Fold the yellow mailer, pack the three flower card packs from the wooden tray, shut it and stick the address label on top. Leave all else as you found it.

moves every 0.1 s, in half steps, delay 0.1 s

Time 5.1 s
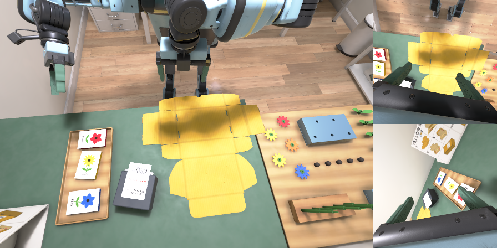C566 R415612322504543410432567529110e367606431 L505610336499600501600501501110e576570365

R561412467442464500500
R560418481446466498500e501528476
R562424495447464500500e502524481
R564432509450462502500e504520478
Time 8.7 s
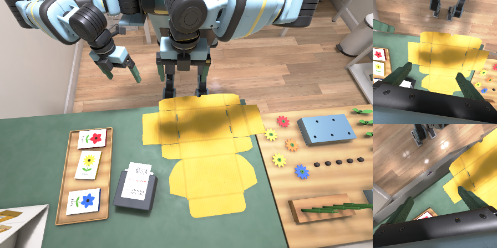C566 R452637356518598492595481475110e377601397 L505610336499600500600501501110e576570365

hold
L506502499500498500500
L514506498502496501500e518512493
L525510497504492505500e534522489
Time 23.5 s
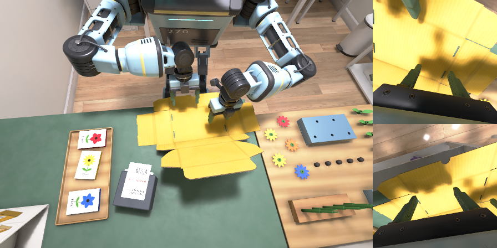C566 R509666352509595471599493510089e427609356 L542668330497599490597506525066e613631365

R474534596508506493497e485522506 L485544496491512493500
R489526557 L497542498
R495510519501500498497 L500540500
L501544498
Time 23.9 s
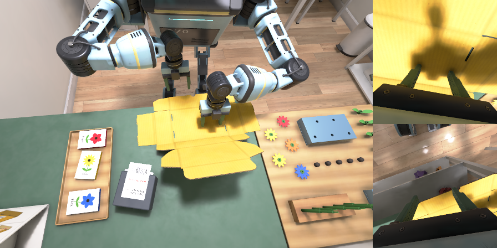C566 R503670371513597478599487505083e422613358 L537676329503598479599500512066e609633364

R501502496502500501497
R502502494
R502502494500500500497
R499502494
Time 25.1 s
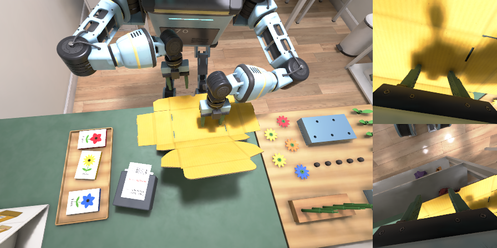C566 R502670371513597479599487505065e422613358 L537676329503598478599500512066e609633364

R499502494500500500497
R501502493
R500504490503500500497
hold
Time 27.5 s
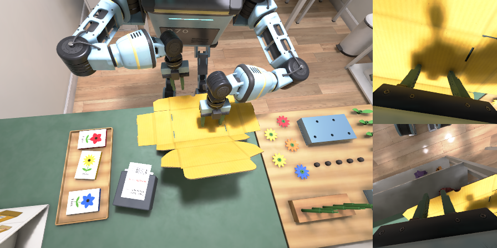C566 R502670370513597478599488505029e421613358 L537676329503598478599500512066e609633364

R500502497502500501497
hold
R499502494500500500497
hold
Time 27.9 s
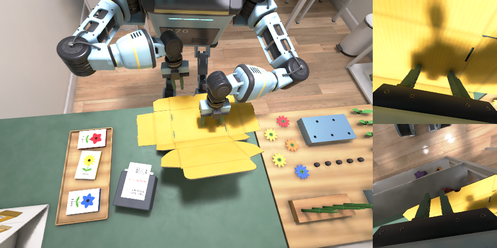C566 R502670370513597479599488505023e422613358 L537676329503598478599500512066e609633364

R501502496500500500497
R501502496
R501502496500500500497
R499506494501500498483
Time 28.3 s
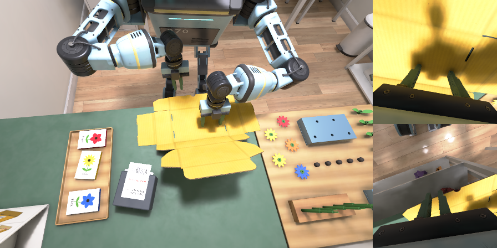C566 R502670370513597478599488505017e422613358 L537676329503598478599500512066e609633364

R502526491500500500500
R505546486497498500500
R509556485496496499500
R508552483496496499500
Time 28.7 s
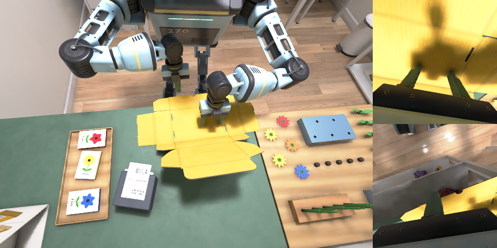C566 R503675369513596477599488506000e422616358 L537676329503598478599500512066e609633364

R507532475498498499500
R505510471
R502486474
R502470484
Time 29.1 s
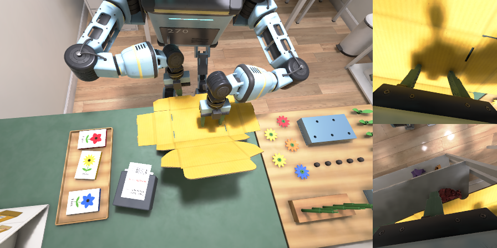C566 R504682365514596476599487508000e422620359 L537676329503598478599500512066e609633364

R503458480
R504456472500500500500 L500544500
R506454466504500501500
R507456462509500502500
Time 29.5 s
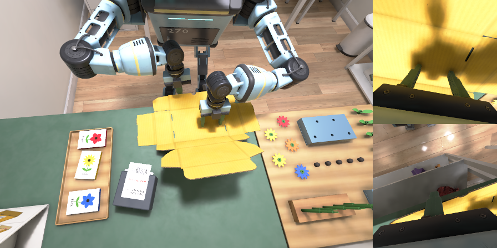C566 R505674363514596477599487508000e422616358 L537676329503598478599500512066e609633364

R508460461514500501500e500468500
R507466458519500502500
R502480451520498503500
R494496445520498503500
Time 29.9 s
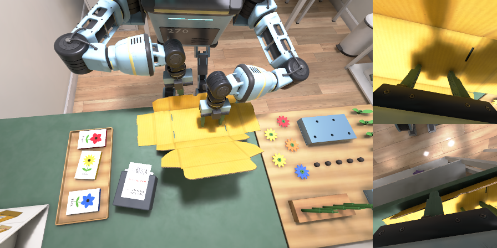C566 R506666356513598486599488507000e422610358 L537676329503598478599500512066e609633364

R497510439518500503500
R502518438514500501500
R505518451509500502500
R500514470506504499500
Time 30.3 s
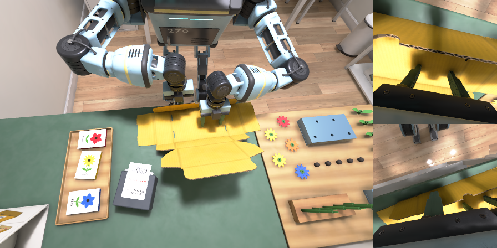C566 R505666346511599499599489506000e423612358 L537676329503598478599500512066e609633364

R484508521505528496500
R464502566509554495500
R446498577512564494500
R427500558515564497500e411500543
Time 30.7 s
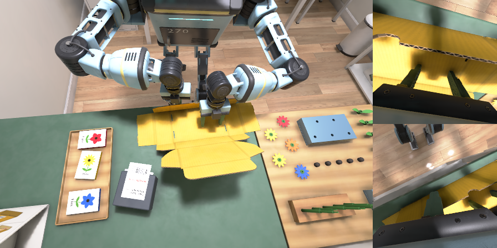C566 R502667350513599502598487486000e418613359 L537676329503598478599500512066e609633364

R400508521519558502500e402500555
R388512494519550505500e403502564
R423510488515530504500
R471504492
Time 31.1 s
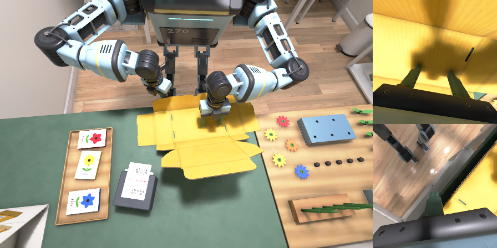C566 R483668357516598507583490445000e399614371 L537676329503598478599500512066e609633364

hold
hold
R501502466
R502502436
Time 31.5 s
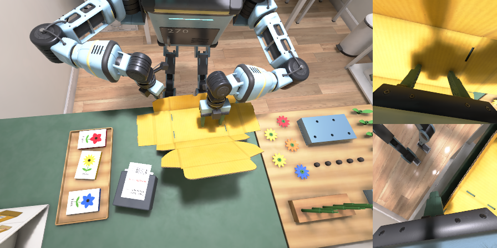C566 R479668357516598509581492442000e396614373 L537676329503598478599500512066e609633364

R504502422500500500500
R507504422498500499500
R519510426496496499500
R534508433493490499500e542500472
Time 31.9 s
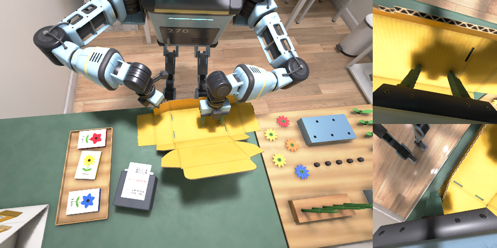C566 R480667343516598509581492442000e401614369 L537676329503597478599500512066e609633364

R550506448491482498500e549496470
R562504462490474497500e554496469
R566502480490470497500
R568502497490470497500
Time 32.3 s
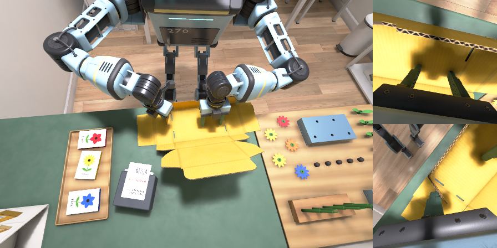C566 R490668332517598505587488453000e411614363 L537676329503598478599500512066e609633364

R565502515492470497500
R555502530494472498500
R541502532496478499500
R522504520498488499500
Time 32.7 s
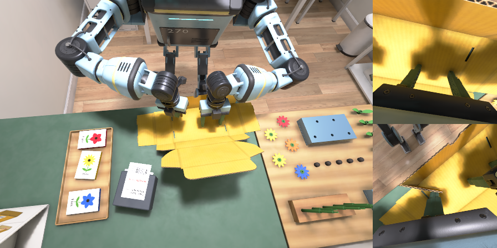C566 R503668336517598502595484474000e420614359 L537676329503598478599500512066e609633364

R484504485503508500500
R447504451507528501500
R418502452510540503500
R411502464510542500500
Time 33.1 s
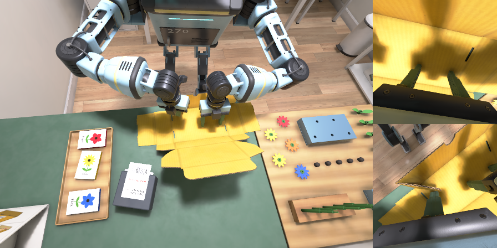C566 R501668334517598503594484470000e419615359 L537676329503598478599500512066e609633364

R420498443499532492500e433498534
R431494406485524481500e441500533
R442492382477520474500
R450496375475518473500
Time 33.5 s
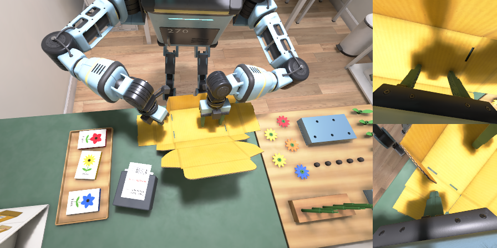C566 R484667322524597496583477449000e406615366 L537676329503598478599500512066e609633364

R470508378480512477500
R496522388486506479500
R518532408489500481500
R531532430492500484500
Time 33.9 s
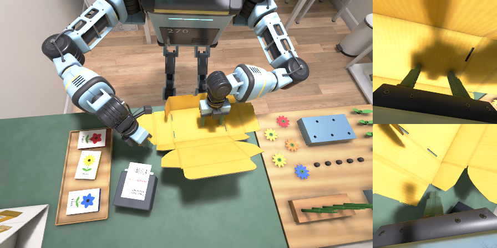C566 R476667297540590480572456446000e405620367 L537676329503598478599500512066e609633364

R542520469497500485500
R545508504500498487500
R529496535501498493500
R512488550e467490517
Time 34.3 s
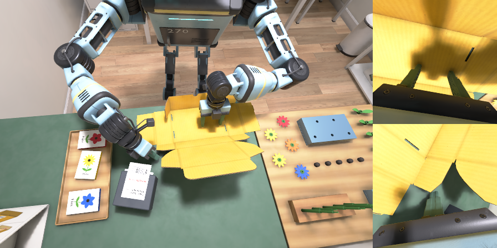C566 R484671290549584478567447448000e411625364 L537676329503598478599500512066e609633364

R509490560506498505500e471482515
R517496566510496513500e486478505
R529502568511492519500
R537504567508484522500
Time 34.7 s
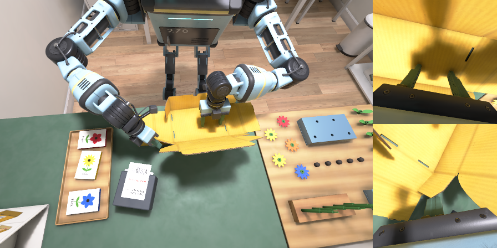C566 R485667302547586480569450447000e405621367 L537676329503598478599500512066e609633364

R547510560504478524500
R548508550500474523500
R552512538498472522500
R558516523497470520500
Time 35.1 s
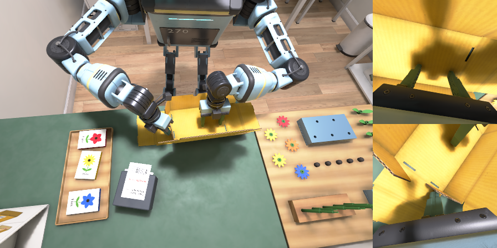C566 R494667315535593488583464457000e410618364 L537676329503598478599500512066e609633364

R560522501497472520500
R558524484497474518500
R547522478497480513500
R528516481499488507500
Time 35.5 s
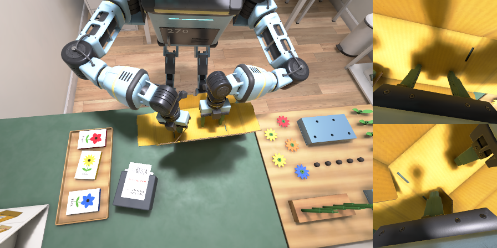C566 R506671317523597491594476476000e425617357 L537676329503598478599500512066e609633364

R484498501501506496500
R444482517504524485500
R419476506506534476500e391500540
R415480489508538476500e401500542
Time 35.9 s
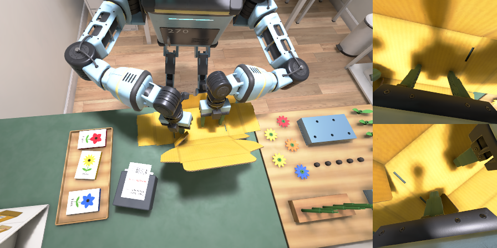C566 R505670318524597491593475473000e423617358 L537676329503598478599500512066e609633364

R412490483511544486500
R411500484513550500500
R411508491516554512500
R410510499520556520500
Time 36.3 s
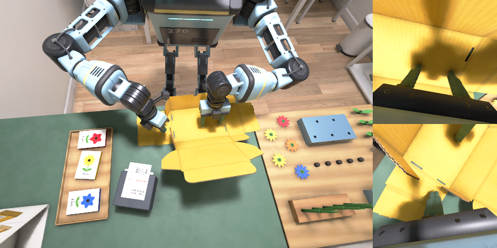C566 R486667316531594488576468444000e405616366 L537676329503598478599500512066e609633364

R409510503520558523500
R408512505520558526500
R409512506520558526500
R416512504518556522500e488484509
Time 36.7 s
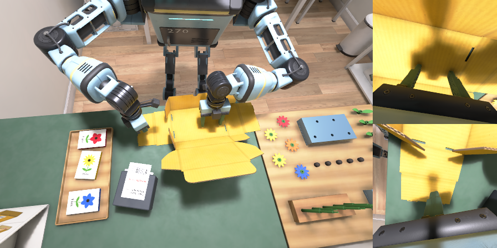C566 R466669318511599492549488414000e400614370 L537676329503598478599500512066e609633364

R449522501512534514500
R486532499
R507534498
R514526498
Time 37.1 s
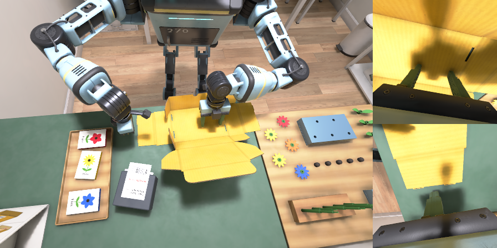C566 R455673319500600499525500403000e399613371 L537676329503598478599500512066e609633364

R518516499
R521508499
R517504498
hold
